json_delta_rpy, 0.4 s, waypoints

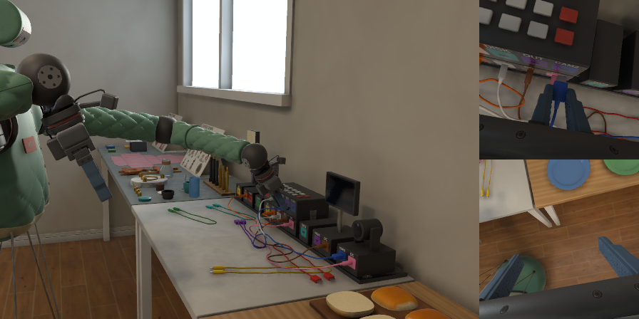R 395 -525 352, 41 8 -91, 20 -98 0, 110. L 919 136 119, 51 8 -85, 19 -98 2, 19. Base. Camera 498 -1392 549, 17 97 -17, 99 -17 2

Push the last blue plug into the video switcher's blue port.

{"right": {"position": {"x": -0.5, "y": 0.1, "z": 0.5}, "rotation": {"roll": -0.2, "pitch": -0.1, "yaw": -0.2}}, "left": {"position": {"x": 21.1, "y": 4.5, "z": 0.0}, "rotation": {"roll": -0.5, "pitch": 0.2, "yaw": 0.2}, "grip": 0.00}}
